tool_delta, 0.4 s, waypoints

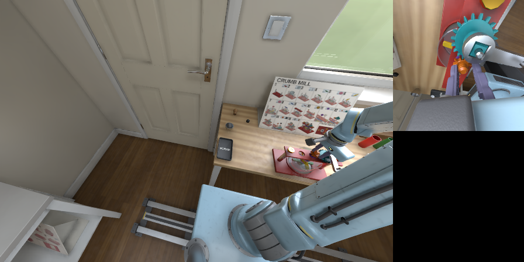R 527 513 274, 0 100 0, 31 0 -95, 24. Base. Camera 660, 0 80 60, 100 0 0

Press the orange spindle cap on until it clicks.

R500504483500500500500
